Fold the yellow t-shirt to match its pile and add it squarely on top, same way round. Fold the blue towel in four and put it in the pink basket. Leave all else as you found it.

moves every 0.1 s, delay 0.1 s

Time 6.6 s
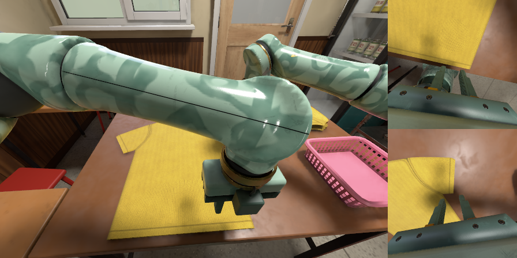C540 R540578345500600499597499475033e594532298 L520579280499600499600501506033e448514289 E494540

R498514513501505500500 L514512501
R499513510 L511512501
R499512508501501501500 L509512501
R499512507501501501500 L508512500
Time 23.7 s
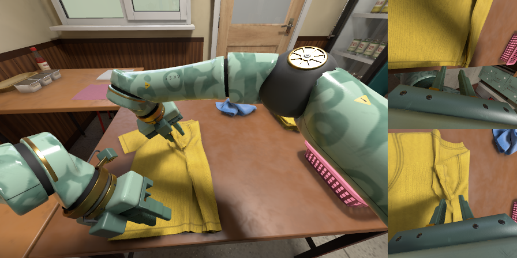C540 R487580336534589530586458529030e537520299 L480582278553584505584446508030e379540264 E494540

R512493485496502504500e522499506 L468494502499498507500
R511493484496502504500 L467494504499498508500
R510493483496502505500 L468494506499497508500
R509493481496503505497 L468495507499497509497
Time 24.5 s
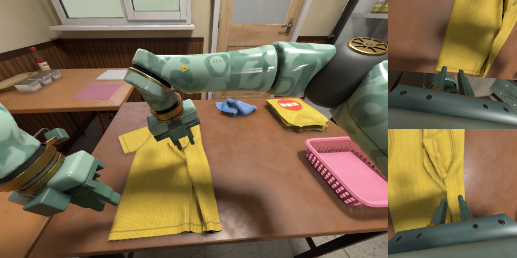C540 R494575320521596516593475527027e554519303 L454578285532595506593467517027e370533251 E494540

R499501471496503504500 L481500522498494508500
R496500468496504504500 L481501530499494507500
R493501466496504505500e501513503 L482501536499494507500
R491502465496504505500 L482501540498493507500
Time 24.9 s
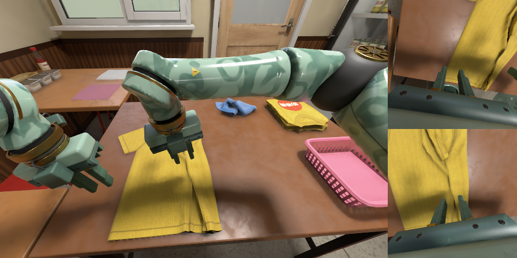C540 R492576307515598510596483523027e557523304 L445578297521598505594478526027e373532255 E494540

R489503465496505504500 L484501543498493507500
R487503466496504504500 L485501544499494507500
R486503470496504505500 L487501542499494507500
R486503474496504505500 L490501539499494506500
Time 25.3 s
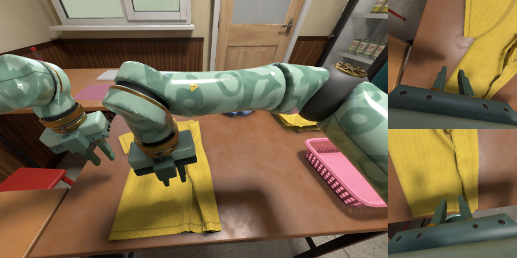C540 R487577293508600504598491517027e553529305 L439579316511599503593489536027e379530264 E494540

R484504478497503504500 L493502535500495505500
R482505482498503503500 L496503531500496504500
R481506484e480511498 L497504528500496503500
R479508485500502502500e478513497 L497507527500497503500
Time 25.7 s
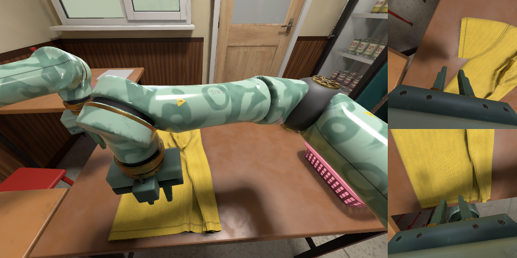C540 R479580284504600501599496513027e546533304 L437580330505600501591495542027e387529272 E494540

R477509487500502502500 L497509525500497502500
R476510488500502502500 L499509522500497502500
R476511490 L499510520500497502500
R476512491500501501500 L499510519
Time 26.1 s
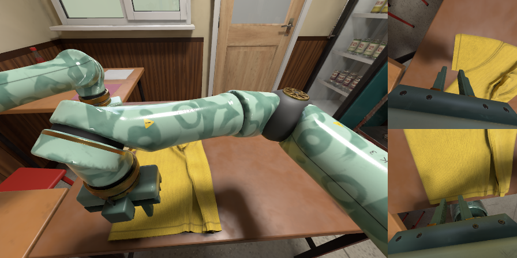C540 R469584279502600501599498511027e536537302 L436585340502600500589498546027e394531278 E494540

R476511492499502502500 L500510517501498501500
R477510493 L501509515500498501500
R480509495500501501500 L501508513500498502500
R482508497501501501500 L500508511
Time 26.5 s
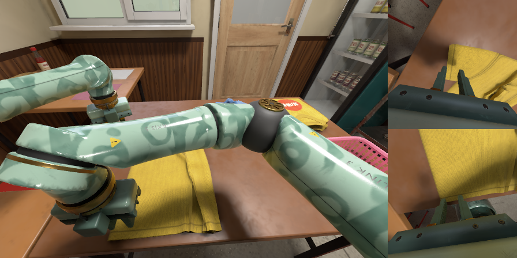C540 R459589277501600500600499509027e527540298 L436589346500600499587500548027e400534283 E494540

R489505498e492507496 L500504506
R497501499500500501500
hold
hold
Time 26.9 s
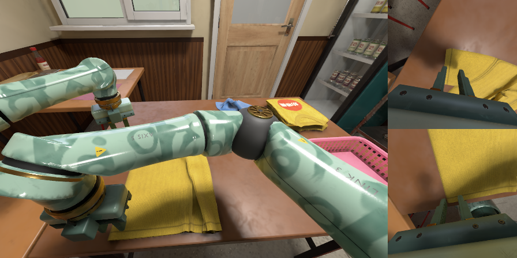C540 R456590276500600500600500508027e525542297 L436591348500600500587500549027e401535283 E494540

R500500499 L500500499
R500502499 L500502499
R501504499 L501504499
R501505499 L501504499
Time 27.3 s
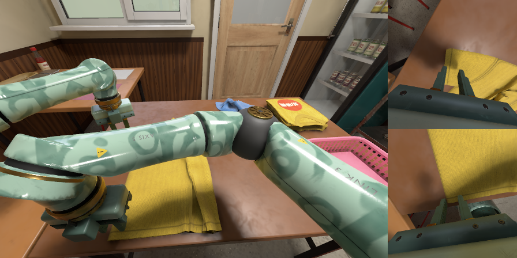C540 R456592276500600500600500508027e525543297 L436592348500600500587500549027e401535283 E494540

R501504500 L501505499
R501504500 L500505499
R501505500 L500505499
R501505499 L500505499
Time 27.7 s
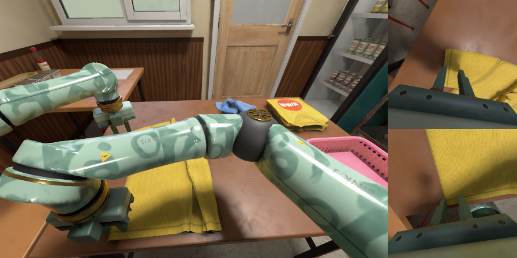C540 R456594276500600500600500508027e525544298 L436594348500600500587500549027e401537283 E494540

R501505499 L501505499
R501505499 L501504499
R501504500 L501503499
L500502499
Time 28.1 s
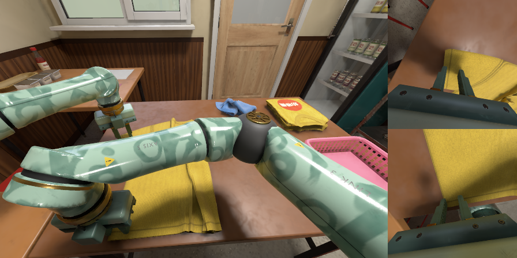C540 R457596276500600500600500508027e526546298 L436596348500600500587500549027e401538283 E494540

hold
hold
hold
R500501499 L500500500
R500502499500500500495 L500501500500499500496
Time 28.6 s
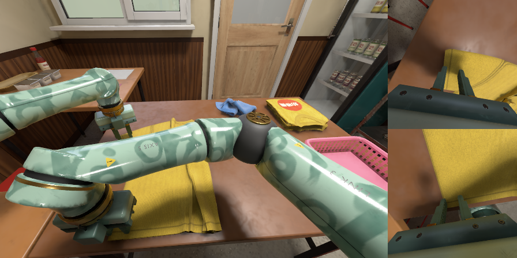C540 R457597276500600500600500508027e526546298 L436597348500600500587500549027e401538283 E494540

R500502499 L500502499
R500502499 L500503499
R500502499 L500503499
R500502500 L500502500
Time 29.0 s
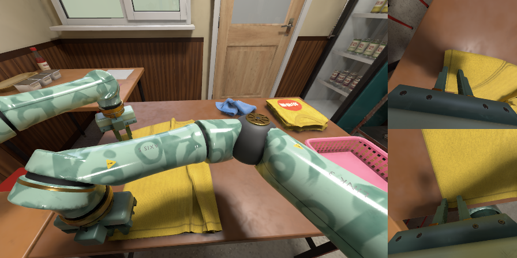C540 R457597276500600500600500508022e526546298 L436598348500600500587500549023e401539283 E494540

L500503500
hold
R500503500
hold
hold
R500502500
hold
L500502500
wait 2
L500502499500500500497
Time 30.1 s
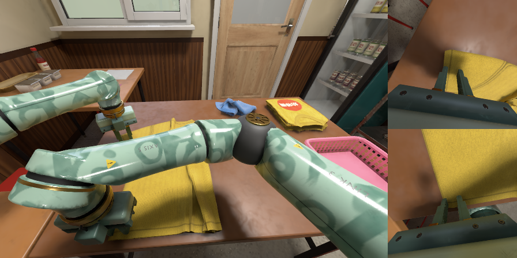C540 R457597277500600500600500508022e526546298 L436598348500600500587500549023e401539284 E494540

L500502499500500500496
hold
R500503499500500500495 L500502500500500500497
L500503500
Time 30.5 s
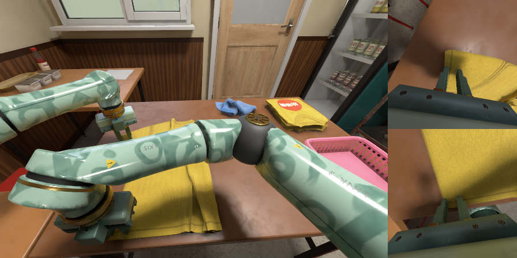C540 R457597276500600500600500508018e526546298 L436598348499600500587501549017e401539284 E494540

R500502500500500500495 L500503500500501500497
hold
R500503500500500500496 L500502500500500500495
hold
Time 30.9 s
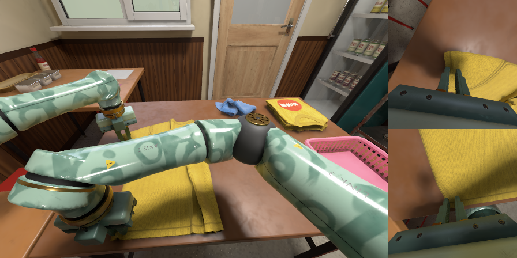C540 R457597276500600500600500508009e525546298 L436598348499600500587501549009e401539284 E494540

R500502500500500500497 L500503500500500500497
hold
hold
hold
R500503500 L500502500
hold
L500503500
R500502500
hold
hold
R500503500
hold
L500502500
R500502500
L500503500
R500503500
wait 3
R500502500
hold
hold
R500503500
L500502500
hold
L500503500
R500502500
hold
R500503500
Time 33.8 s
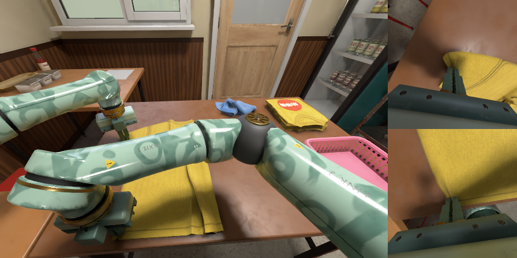C540 R457597276500600501600500508004e526546298 L436598348499600500587501549004e401539284 E494540

hold
hold
hold
R500502500
hold
R500503500
L500502500
hold
L500503500
hold
R500502500
hold
R500503500
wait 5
R500502500
hold
R500503500
L500502500
hold
L500503500
R500502500
hold
hold
R498502500 L497502499
R496501500 L495502499
R494500499 L493501499
R495499499 L494500499
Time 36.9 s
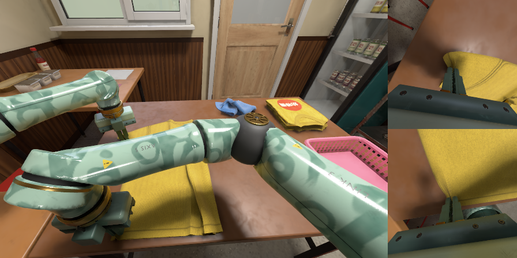C540 R455597276500600500600500508004e524546297 L434598347500600500587500549003e400539283 E494540

R496497499 L495498499
R497496499 L497497500
R499496499500500501500 L499495500500501500500
R501496500500500502500 L502493499501503501500
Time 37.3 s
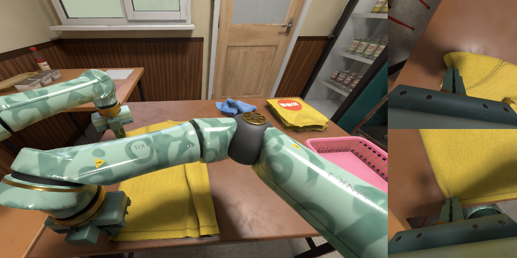C540 R454596276500600500600500508004e524545297 L433597347500600500588501548003e399538283 E494540

R503496500500500503500 L506490500501504502500
R504495500500500503500 L510487500501505502500
R506495500499500503500 L514484500501506503500
R507495500499500503500 L515483501501506503500
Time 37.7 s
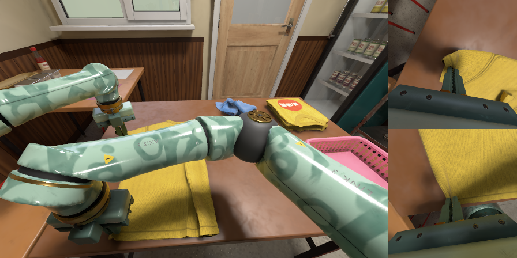C540 R456594276495600500600504508004e527545298 L437592348496600502591503542003e402535284 E494540

R508494500500500504500 L516484501500506502500
R508494500500500504500 L516484501501506502500
R508493500499500503500 L517483501501507503500
R508492500499499503500 L518483501501507503500
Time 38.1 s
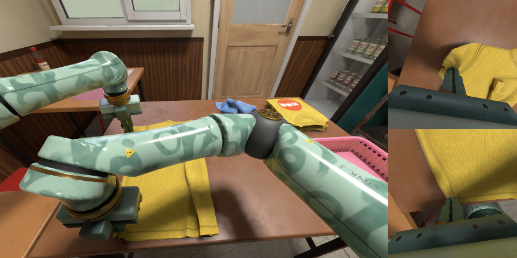C540 R459591276490599499599510508004e533546301 L444584348493600503594506533003e407531286 E494540

R509492500500499504500 L519484501501507503500
R509494500500500504500 L520485501501507503500
R510495500499500503500 L520488501501506502500
R510496500499500503500 L520492501501506502500
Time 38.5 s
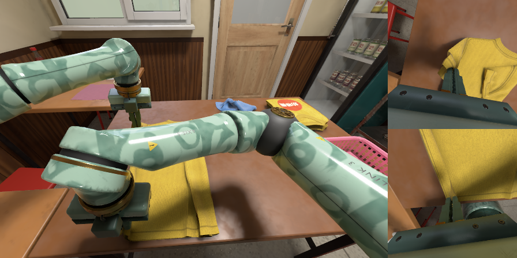C540 R463588277484599499598516509004e539546303 L453578349489599506597509523003e413528288 E494540

R509497500500500503500 L520495502501507503500
R509498500500500504500 L520495502501507503500
R509498500500500504500e514510502 L520496501501507503500
R509499500499500503500e513510502 L519498501501506503500
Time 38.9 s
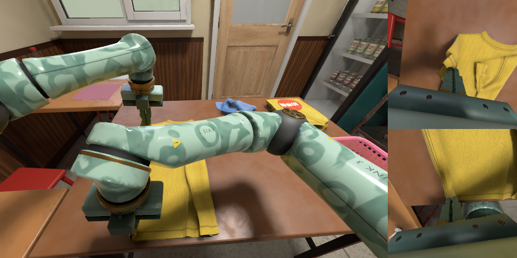C540 R467587277479598498597521509004e545549304 L461576350486599508598513513003e421526290 E494540

R509501500499500503500 L518501501501506502500
R508502500500499503500 L518505502501507502500
R507504500500499503500 L517509501502507502500
R508506500500500504500 L516511501502506503500
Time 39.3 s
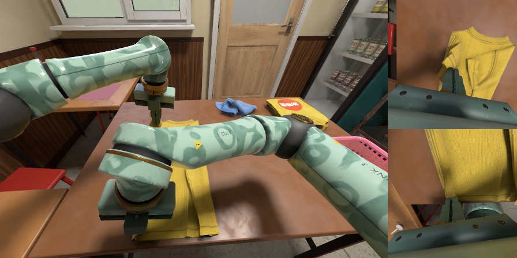C540 R471588277474597497596526509004e551552304 L469578350483598511599516503003e427528292 E494540

R507506500500500504500 L515513501501506503500
R507505500499500503500 L514513501501506502500
R505503500499500503500 L513512501501505502500
R505502500500500503500 L512511501501505502500
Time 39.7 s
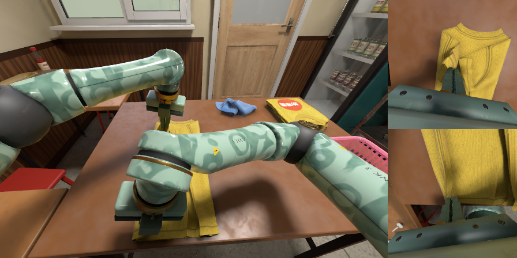C540 R473591278469595497595531509004e557556304 L475584351481597514598520495003e433531293 E494540

R506502500500500503500 L512510500501506502500
R504502500 L511509500501505502500
R504502500500500502500 L510509500501504502500
R504501500500500503500 L509509500501504502500
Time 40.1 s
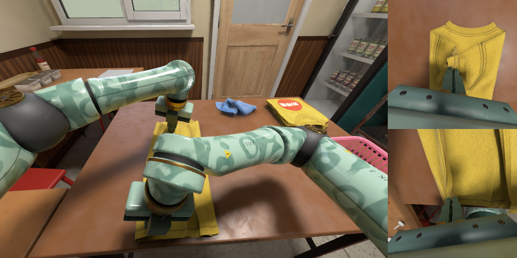C540 R476592278465594497593535509004e561558304 L480589351479596517597523488003e437534293 E494540

R503500499 L508508501501505501500
R503500499500500502500 L507507501500504501500
L504504500500502501500
hold
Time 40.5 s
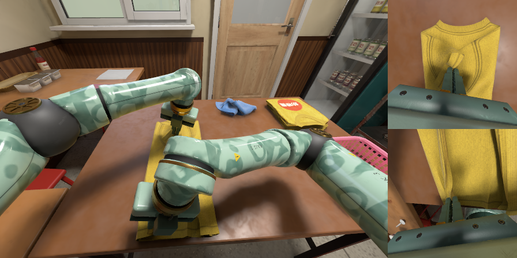C540 R477592278462593497592538509004e563560303 L483592352478596518595525483003e440536294 E494540

hold
hold
hold
R501500500500500500512 L501499499500500500512
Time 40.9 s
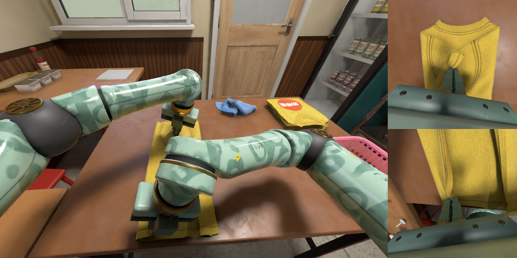C540 R477592278462593497592538509004e563560303 L483592352478596518595525483003e440536294 E494540

R502499500500500500520 L502498499500500500521
R504498500 L503497500
R507497500500500500505 L505497500500500500505
R509497500 L507497500
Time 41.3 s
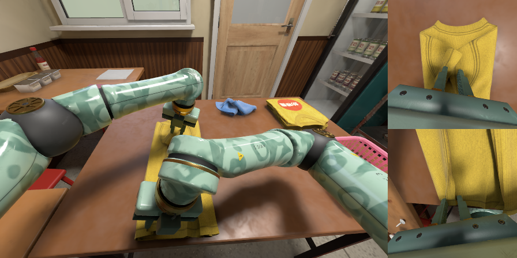C540 R479591278462593496592538509029e565560303 L484591352478596518595525483029e441536294 E494540

R511497500 L510497501
R513496501 L511496501
R514495501 L510494500
R513491501 L510490500
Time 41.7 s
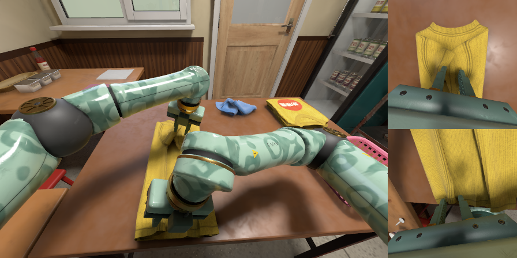C540 R484590279462593496592538509029e571559303 L489590352478596518595525483029e446536293 E494540

R511486501 L509486501
R509481500e505492501 L507481501
R506480500 L505479500
R503487500 L503486499
